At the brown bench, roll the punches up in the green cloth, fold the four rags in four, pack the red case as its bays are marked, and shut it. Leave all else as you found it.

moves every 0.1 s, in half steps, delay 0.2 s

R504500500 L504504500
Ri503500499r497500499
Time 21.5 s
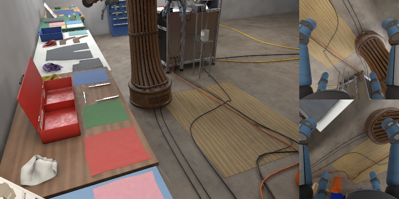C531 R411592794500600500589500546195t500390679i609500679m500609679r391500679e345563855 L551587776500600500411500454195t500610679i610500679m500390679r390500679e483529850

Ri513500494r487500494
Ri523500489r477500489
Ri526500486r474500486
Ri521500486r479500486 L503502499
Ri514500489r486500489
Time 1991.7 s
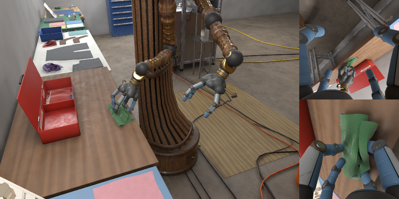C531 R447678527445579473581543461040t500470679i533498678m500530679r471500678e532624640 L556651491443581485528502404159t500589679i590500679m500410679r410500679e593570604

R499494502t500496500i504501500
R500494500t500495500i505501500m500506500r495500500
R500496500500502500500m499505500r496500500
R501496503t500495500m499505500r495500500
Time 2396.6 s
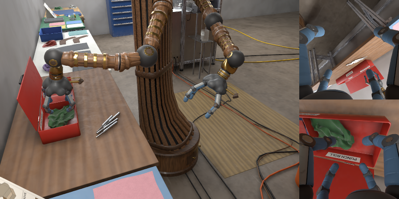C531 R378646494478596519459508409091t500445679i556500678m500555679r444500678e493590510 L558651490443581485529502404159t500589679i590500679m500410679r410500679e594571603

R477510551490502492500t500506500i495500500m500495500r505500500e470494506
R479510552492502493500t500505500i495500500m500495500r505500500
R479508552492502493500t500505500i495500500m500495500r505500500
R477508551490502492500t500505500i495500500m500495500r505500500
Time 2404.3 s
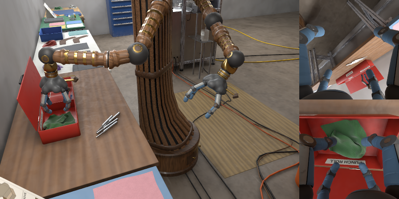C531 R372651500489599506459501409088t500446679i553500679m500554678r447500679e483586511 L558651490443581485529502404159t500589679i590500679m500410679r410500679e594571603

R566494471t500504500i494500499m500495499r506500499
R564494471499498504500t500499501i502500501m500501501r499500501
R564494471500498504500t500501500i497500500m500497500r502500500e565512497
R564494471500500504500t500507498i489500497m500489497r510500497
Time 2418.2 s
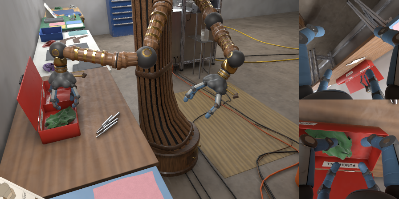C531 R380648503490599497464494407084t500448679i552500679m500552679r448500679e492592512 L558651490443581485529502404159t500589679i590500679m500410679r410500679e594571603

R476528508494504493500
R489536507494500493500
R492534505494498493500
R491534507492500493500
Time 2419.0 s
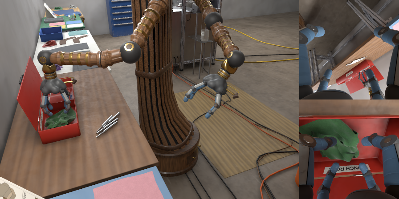C531 R368661505500599490458491410089t500445679i554500679m500554679r445500679e473586517 L558651490443581485529502404159t500589679i590500679m500410679r410500679e594571603

R499526504
R501514503
hold
hold
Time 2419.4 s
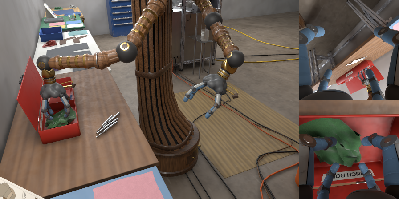C531 R367667506504599488458491410089t500445679i555500679m500554679r445500679e468587520 L558651490443581485529502404159t500589679i590500679m500410679r410500679e594571603

hold
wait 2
R499510502
R499522502
R500528504e494502504
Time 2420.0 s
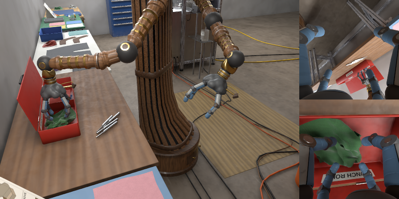C531 R367668506503599488458490410089t500445679i555500679m500554679r445500679e468587520 L558651490443581485529502404159t500589679i590500679m500410679r410500679e594571603

R500528504
R499526502
R499526502
R499518502
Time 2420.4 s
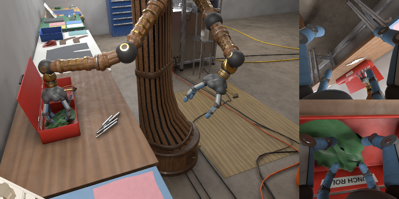C531 R367674506503599488458490410089t500445679i554500679m500554679r445500679e468588521 L558651490443581485529502404159t500589679i590500679m500410679r410500679e594571603

R501512503
R500508504
R500508504
R496502509
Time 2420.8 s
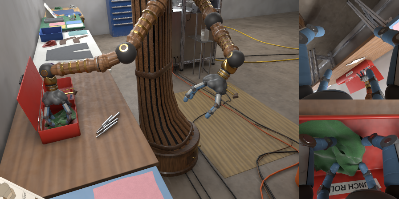C531 R367678506503599488458491410089t500445679i555500679m500554679r445500679e467589523 L558651490443581485529502404159t500589679i590500679m500410679r410500679e594571603

R494500515
R494500517
R494498517
R496498518
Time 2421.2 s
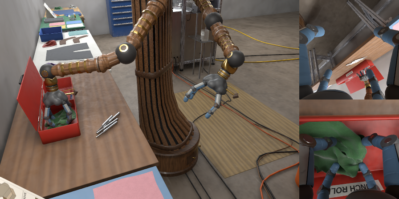C531 R367679507503599488458491410089t500446679i555500679m500554679r446500679e466590524 L558651490443581485529502404159t500589679i590500679m500410679r410500679e594571603

R496500516
R494500515
R494500517
R495500519
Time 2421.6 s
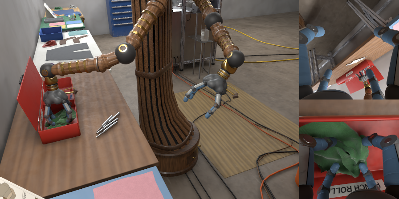C531 R366679510503599488458490410089t500446679i555500679m500554679r446500679e466590525 L558651490443581485529502404159t500589679i590500679m500410679r410500679e594571603

R495498519
R494498517t500498501r499499500
R494500515
R494500515
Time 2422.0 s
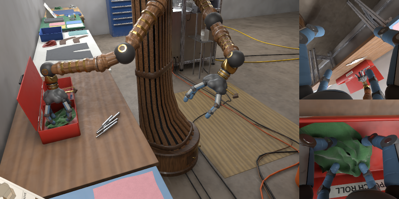C531 R365679513503599488458491410089t500446679i555500679m500554679r446500679e465590526 L558651490443581485529502404159t500589679i590500679m500410679r410500679e594571603

R496500518
R496500518
R494500517
R494500517
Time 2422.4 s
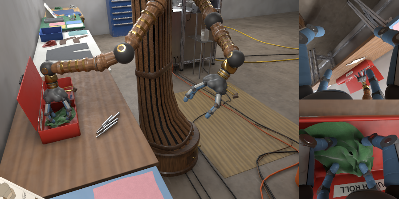C531 R364679516503599488458491410089t500446679i555500679m500554679r445500679e464591527 L558651490443581485529502404159t500589679i590500679m500410679r410500679e594571603

R494500517t500497500
hold
hold
hold
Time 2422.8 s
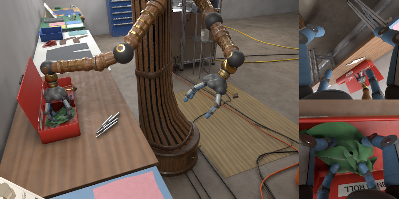C531 R363679519503599488458491410089t500446679i555500679m500554679r445500679e463591528 L558651490443581485529502404159t500589679i590500679m500410679r410500679e594571603

hold
R501486503e501492492
R501472503e502488488
R500466500t500501500
R501468498
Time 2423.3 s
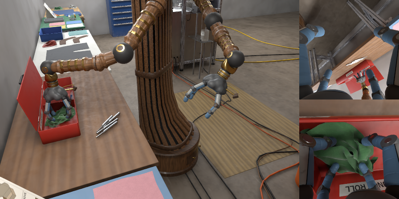C531 R362679519503599488458491410090t500444679i555500679m500554679r445500679e463591527 L558651490443581485529502404159t500589679i590500679m500410679r410500679e594571603

R506480485
R510492474t500501500
R512498468
R512498468
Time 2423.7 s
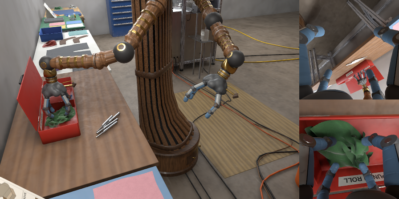C531 R363672518503599488458490410090t500445679i555500679m500554679r445500679e464589525 L558651490443581485529502404159t500589679i590500679m500410679r410500679e594571603

R512498468
R511500472
R506506483
R502512494
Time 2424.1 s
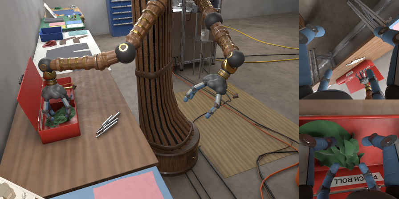C531 R366672510503599488458491410090t500445679i555500679m500554679r445500679e467588523 L558651490443581485529502404159t500589679i590500679m500410679r410500679e594571603

R500516500
R499514502
R501514503
R501514503
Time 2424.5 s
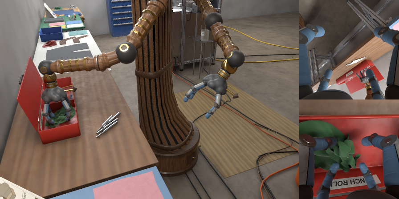C531 R367675507503599488458491410090t500445679i555500679m500554679r445500679e467589523 L558651490443581485529502404159t500589679i590500679m500410679r410500679e594571603

R499514502
R499512504
R497508507
R496502511
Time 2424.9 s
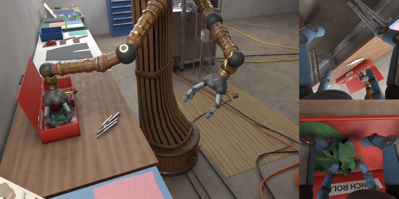C531 R367678507503599488458491410090t500445679i555500679m500554679r445500679e467590524 L558651490443581485529502404159t500589679i590500679m500410679r410500679e594571603

R496500516e493496502
R496500518e496494500
R494500515r499500500
R494500517
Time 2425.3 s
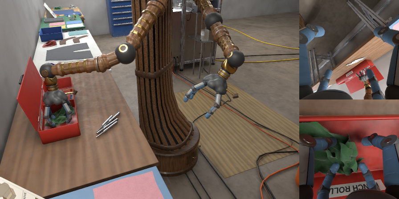C531 R366679509503599488458490410089t500446679i555500679m500554679r446500679e466590524 L558651490443581485529502404159t500589679i590500679m500410679r410500679e594571603

R496500518
R496500518
R494500515r498499501
R494500517t500498500
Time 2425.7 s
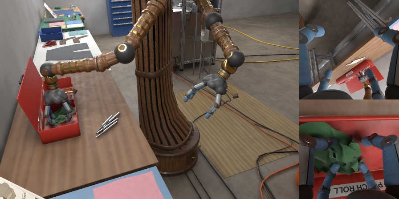C531 R365679512503599488458490410089t500446679i555500679m500554679r446501678e465590525 L558651490443581485529502404159t500589679i590500679m500410679r410500679e594571603

R496500518r498498501
R496500518r497498500
R496500516
R494500515t500499501
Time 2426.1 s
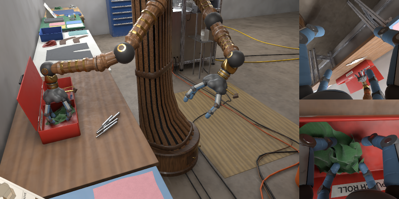C531 R364679515503599488458490410089t500445679i555500679m500554679r447501679e464590526 L558651490443581485529502404159t500589679i590500679m500410679r410500679e594571603

R494500515r497498501
R494500517
R496500518
R496500516
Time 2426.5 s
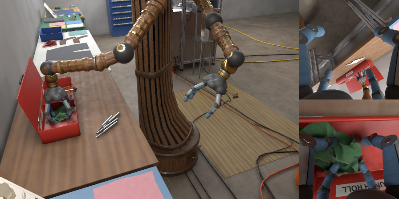C531 R363679517503599488458491410089t500446679i555500679m500554679r445500679e463590527 L558651490443581485529502404159t500589679i590500679m500410679r410500679e594571603

R496500511
hold
Rt500498500
hold
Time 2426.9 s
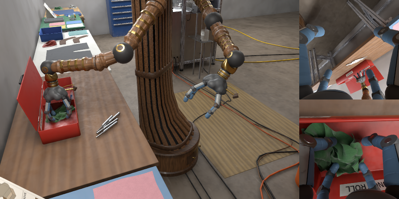C531 R362679520503599488458491410089t500445679i555500679m500554679r445500679e462591528 L558651490443581485529502404159t500589679i590500679m500410679r410500679e594571603

R501498503
R503486499t500499500
R502474494t500501500r499500500
R503466493r501501500
R503466493500500500500
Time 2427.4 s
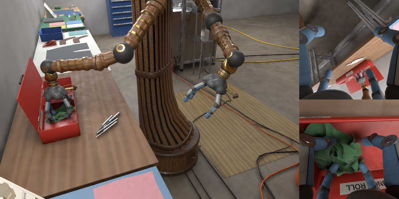C531 R362677520503599488458490410091t500444679i555500679m500554679r444499679e463591527 L558651490443581485529502404159t500589679i590500679m500410679r410500679e594571603

R507470481504500501500
R511472472506500502500
R513474466506500502500e515486476
R513476466507500503500
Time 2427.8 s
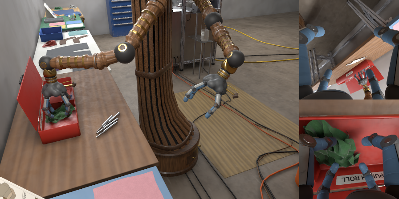C531 R364671516502599490458492410090t500445679i555500679m500554679r445500679e465589524 L558651490443581485529502404159t500589679i590500679m500410679r410500679e594571603

R514476467507500503500
R514474469507500503500t500501500i499500500m500499500r502500500
R512470473509500504500
R513466477511498506500t500502500i498500500m500498500r503500500
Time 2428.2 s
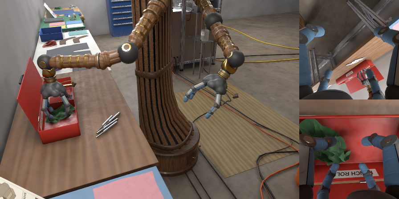C531 R367666508500600495458495409090t500445679i555500679m500554679r445500679e470588519 L558651490443581485529502404159t500589679i590500679m500410679r410500679e594571603

R514466480510498508500t500504499i495500499m500495499r505500499
R513466481511500511500t500503500i498500500m500498500r502500500
R513466481511500511500t500503499i496500499m500497499r504500499
R514468480512500509500t500506499i492500498m500493498r509500498
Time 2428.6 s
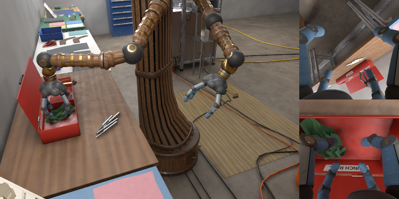C531 R369659503494600503459500409083t500448679i552500679m500551678r449500679e476587516 L558651490443581485529502404159t500589679i590500679m500410679r410500679e594571603

R513466481512500509500t500501500i499500500m500499500r502500500
R514468480510500508500t500501500i499500500m500498500r502500500
R517474477510498508500t500498501i502500501m500501501r498500501e525494486
R521482472510498508500t500497501i503500501m500503501r496500501
